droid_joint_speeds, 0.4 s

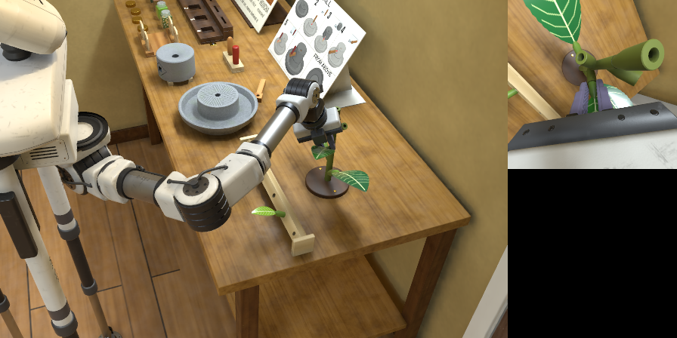R joints 53 104 -81 100 -87 73 -29, 830 26 166, 40 17 -90, 90 -23 36, 16. Torso joints 548. Base. Camera 415 -1003 1088, 16 72 -68, 98 -21 1

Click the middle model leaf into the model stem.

[0.00, 0.04, 0.04, 0.00, 0.04, 0.04, 0.01, 0.74, 0.000, 0.000, -0.001, -0.002]
